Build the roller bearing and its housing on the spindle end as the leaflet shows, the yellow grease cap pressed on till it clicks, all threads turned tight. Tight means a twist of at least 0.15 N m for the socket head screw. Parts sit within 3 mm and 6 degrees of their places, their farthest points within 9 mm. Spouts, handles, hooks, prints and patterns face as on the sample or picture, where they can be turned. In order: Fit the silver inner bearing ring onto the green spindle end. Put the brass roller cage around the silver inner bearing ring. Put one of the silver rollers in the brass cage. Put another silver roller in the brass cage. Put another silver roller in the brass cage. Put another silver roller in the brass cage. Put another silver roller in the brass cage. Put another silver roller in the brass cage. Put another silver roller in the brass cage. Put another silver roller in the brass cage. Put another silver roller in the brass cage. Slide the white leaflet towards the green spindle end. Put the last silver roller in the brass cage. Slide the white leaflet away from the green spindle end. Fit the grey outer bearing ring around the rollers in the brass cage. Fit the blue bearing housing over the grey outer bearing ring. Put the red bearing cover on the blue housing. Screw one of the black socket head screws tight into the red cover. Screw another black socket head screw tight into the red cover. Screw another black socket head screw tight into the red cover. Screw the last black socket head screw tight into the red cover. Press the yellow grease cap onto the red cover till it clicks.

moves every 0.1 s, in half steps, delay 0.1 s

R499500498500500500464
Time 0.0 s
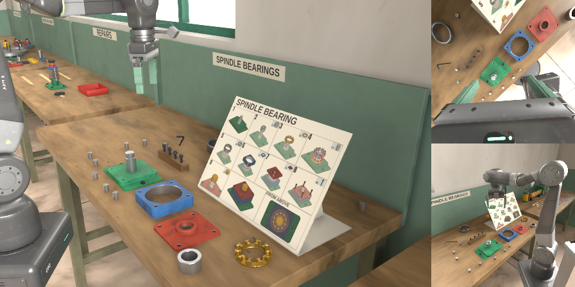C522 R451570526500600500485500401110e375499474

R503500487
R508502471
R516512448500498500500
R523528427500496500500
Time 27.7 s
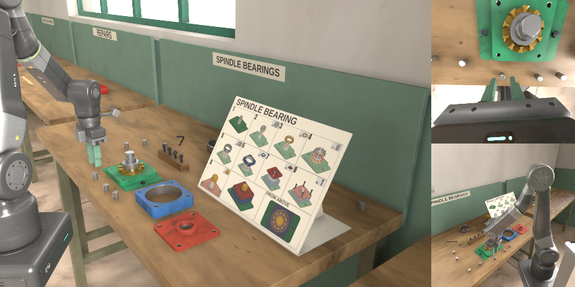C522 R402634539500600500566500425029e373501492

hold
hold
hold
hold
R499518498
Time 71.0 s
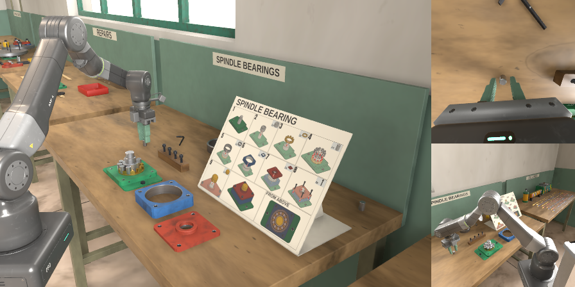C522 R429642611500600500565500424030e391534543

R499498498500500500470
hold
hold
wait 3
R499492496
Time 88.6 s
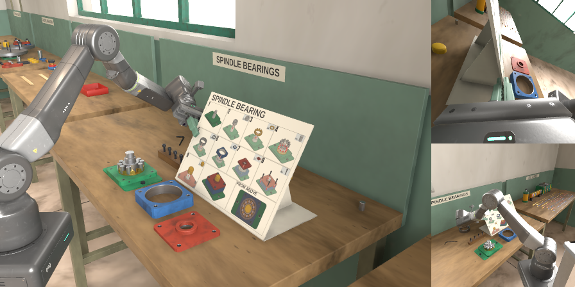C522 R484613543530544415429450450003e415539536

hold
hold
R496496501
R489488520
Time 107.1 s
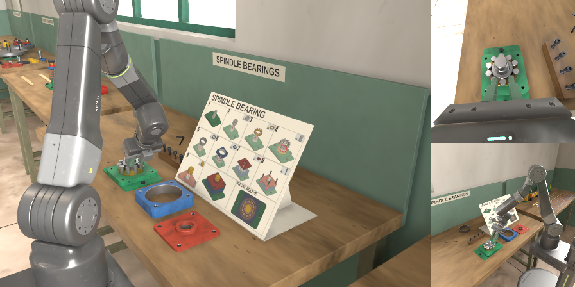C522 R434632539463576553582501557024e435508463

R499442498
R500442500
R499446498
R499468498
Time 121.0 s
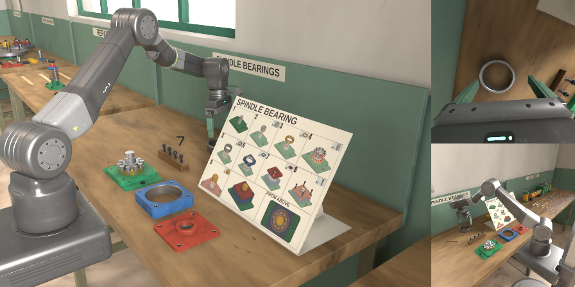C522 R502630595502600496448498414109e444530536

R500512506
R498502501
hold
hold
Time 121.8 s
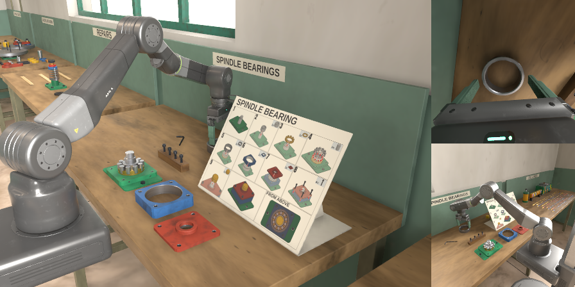C522 R502638598500600500449500414109e446535538

R499530496
R499526496
R499514498
hold
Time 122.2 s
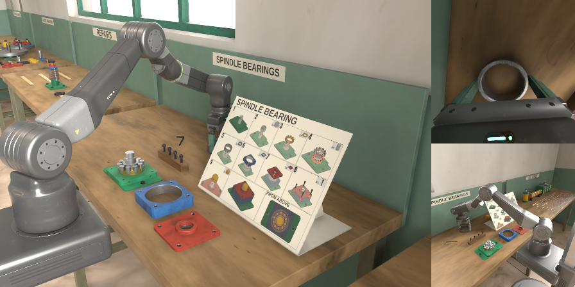C522 R502645597500600500449500414109e447538540

hold
R499498496500502500460
R499498496500502500460
R499498498500500500460
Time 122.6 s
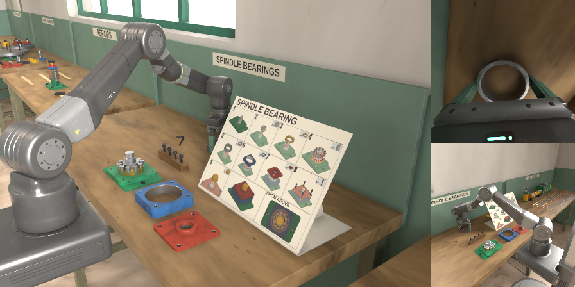C522 R502646598500600500449500414109e447539540

hold
hold
R499498498500500500490
R499496496500500500490
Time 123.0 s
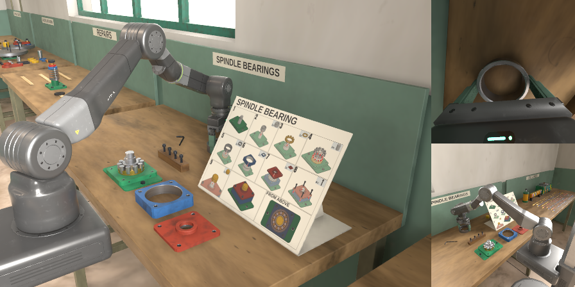C522 R502646598500600500448500414103e447539540

R496482495502500499490
R489466491
R466450476500498500500
R443442460500496500500
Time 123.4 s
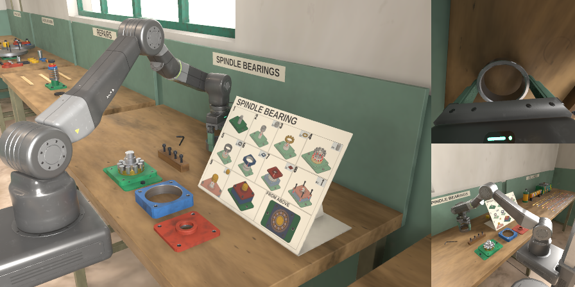C522 R500642596500600501449501414103e446536539

R427444448500492500500
R422454443500490500500
R419462442500488500500
R419466442498488501500
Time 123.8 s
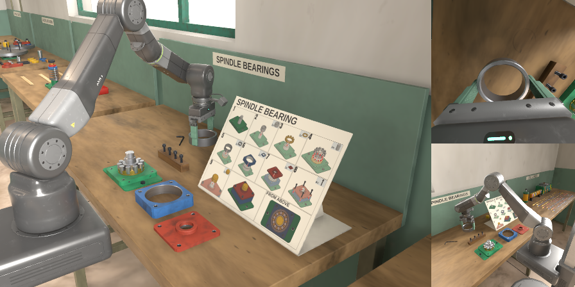C522 R486633587500600501453501412103e436519531

R417470440498488501500
R417472440501490502500
R417472440501490502500
R417474440500488500500
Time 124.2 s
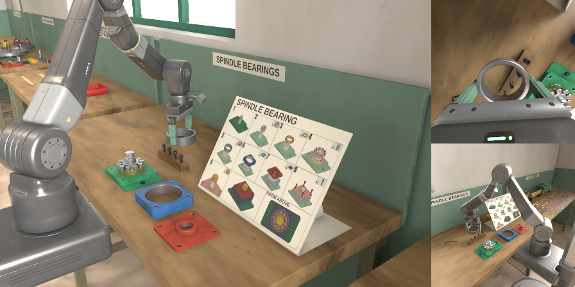C522 R468627574500600501461501408103e425505521

R417476440500488500500
R415476441498488501500
R415478441498488501500
R417482440501488502500
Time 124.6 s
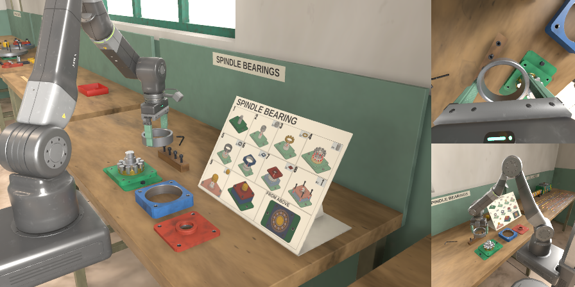C522 R447622560500600500471500404103e414495510

R424488443501490502500
R432492451500494500500
R450498464
R469504478
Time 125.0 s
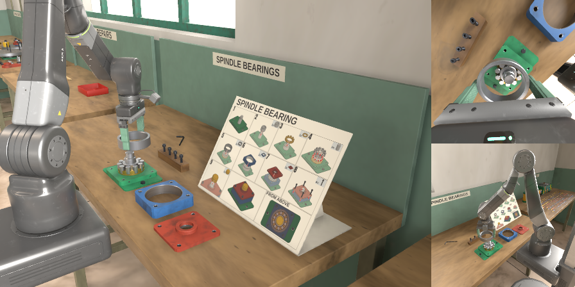C522 R431620548500600501477501403103e405488499

R487502489
hold
hold
hold
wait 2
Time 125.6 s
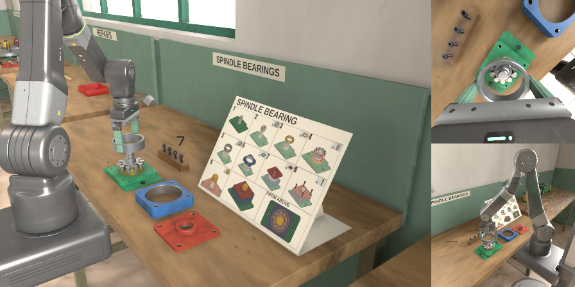C522 R428621546500600501477500403103e403488498

R502496499
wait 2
R499496498
hold
R499506496500498500500
R501524496
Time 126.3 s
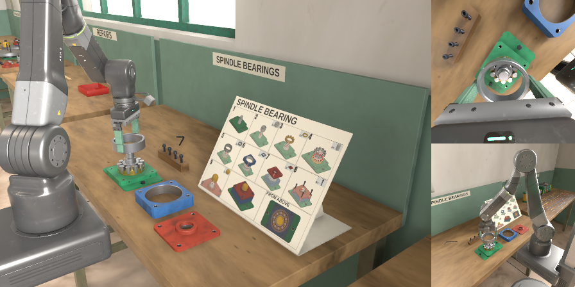C522 R429621547500600501477500403103e403488498

R501540496
R501550496
R499546498
R499530498
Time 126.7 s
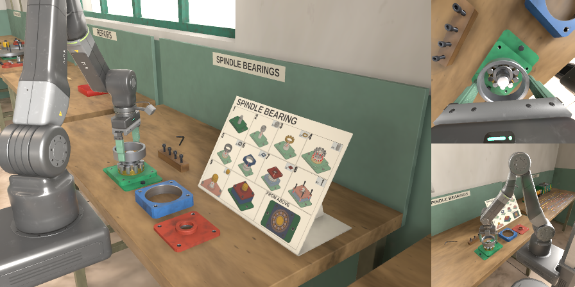C522 R429630546500600500478500402103e405492506

R499522498
R501528496
R501530498
R499522498
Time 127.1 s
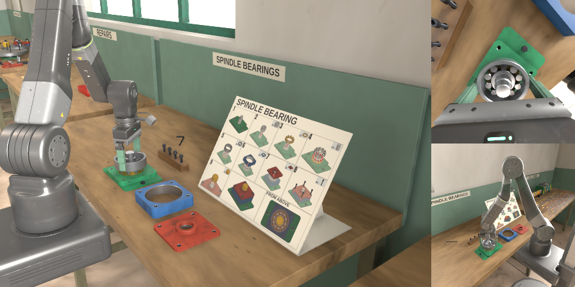C522 R429637546500600500478500402103e406496513

R499512496500500500510
R499504496
hold
hold
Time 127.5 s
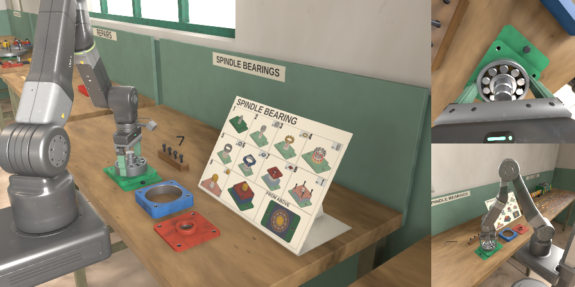C522 R429641546500600500478500402103e407498517

hold
hold
hold
hold
R501482498
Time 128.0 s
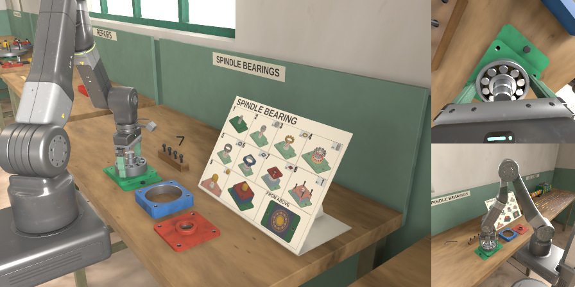C522 R429642546500600500478500402110e407498517

R501466498500500500464
R503456495
R508452485
R525458462500496500500
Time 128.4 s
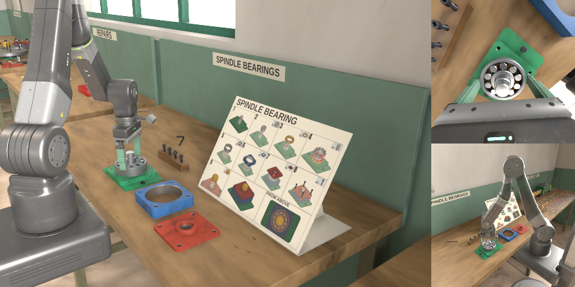C522 R429634546500600500478500402093e406494511

R541470439500492500500
R551478423498490501500
R556484418498490501500
R557488415500488500500
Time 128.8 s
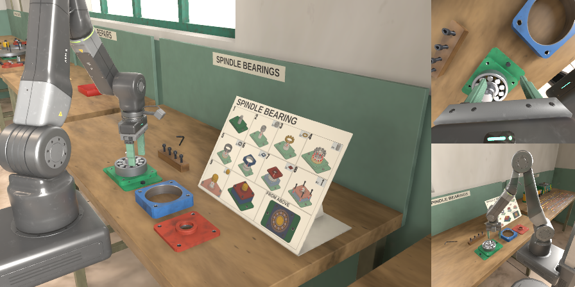C522 R438628532499600500484500401074e409489499

R559492415500488500500
R559498415499488498500
R558502417499488498500
R552506421499488498500
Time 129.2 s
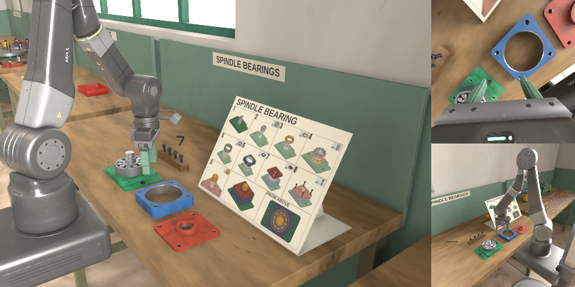C522 R450627516499600500492500400074e415487490

R547512431498490499500
R534516451
R520516474
R507510488
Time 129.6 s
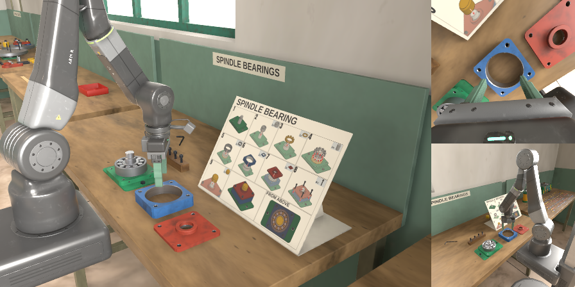C522 R460630501499600500499500400074e423487486

hold
hold
hold
hold
R500514500502500499500
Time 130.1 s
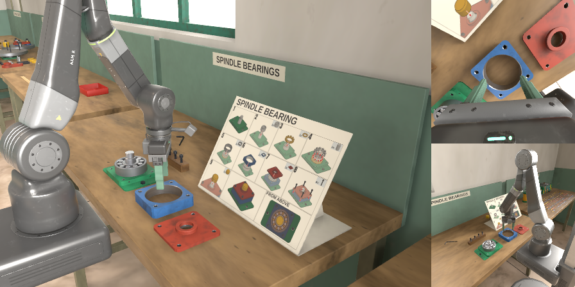C522 R461631500500600499499499400074e425488487

R502530499
R502536499
R501534502
R498526501
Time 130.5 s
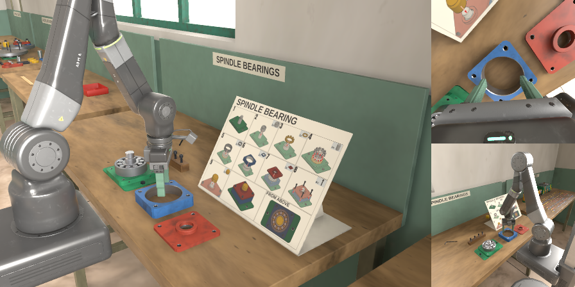C522 R461636500500600500499500400074e429491491

R498518499502500499536
R499510498
R499506498
hold
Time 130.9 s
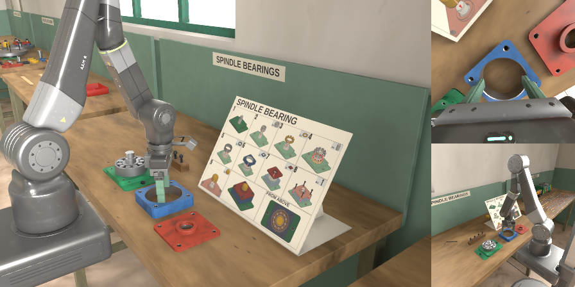C522 R461641500500600501499501400083e433494495

hold
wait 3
R500500500
R500488500
R501470502
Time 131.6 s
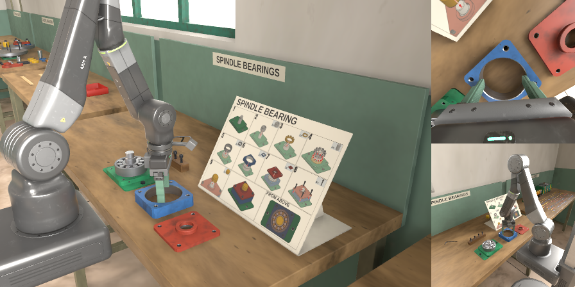C522 R461641500500600501499501400083e433494495

R493438510
R480416524
R468416542
R460428557
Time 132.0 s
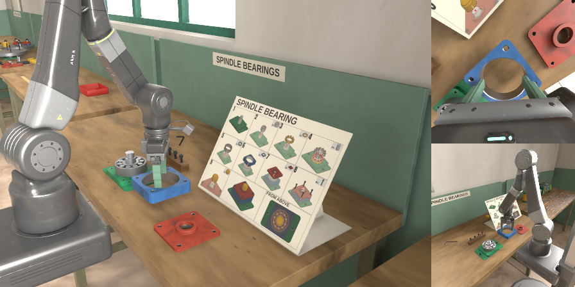C522 R458629504500600501498501400083e423488488

R453440569499498498500
R448450575
R445462578
R444470580
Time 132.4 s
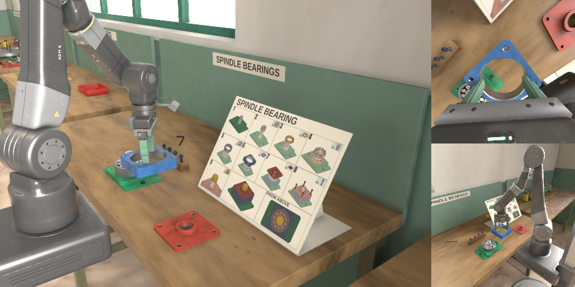C522 R449619517500600500499500400083e410484483

R444476582
R444480580502498501500
R448484575
R454490565
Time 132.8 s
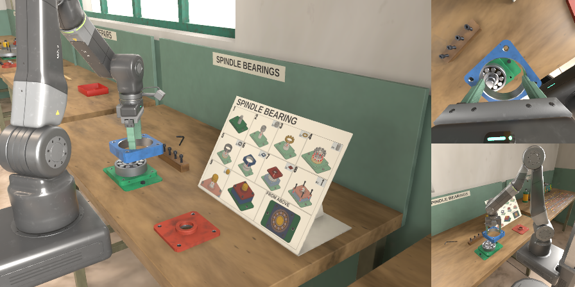C522 R435615537500600500500500400083e405484487

R467496547
R478498527
R491496511
hold
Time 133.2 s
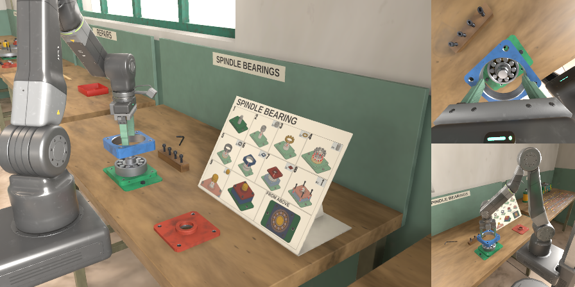C522 R429617546500600500500500400083e403486493

hold
R499488498
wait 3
R499504496
R499520496
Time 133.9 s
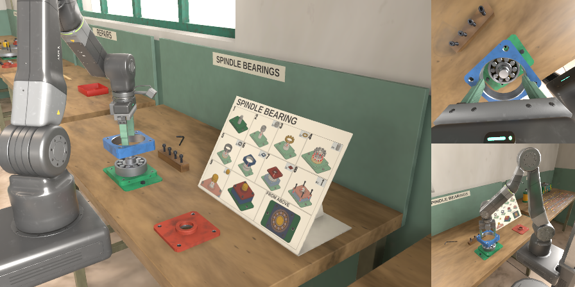C522 R429617547500600501500501400083e403486494

R499534496
R499538498
R499528498
R499512496
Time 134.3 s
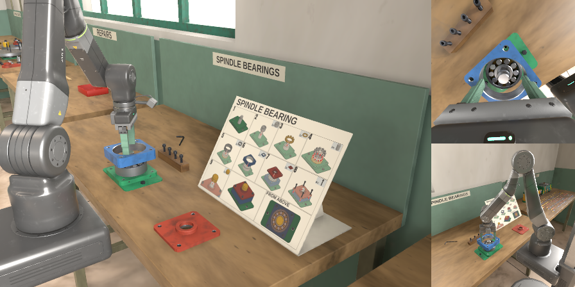C522 R429626547500600501500501400083e404490502

R501502496
R501502496
R499508498
R499514498
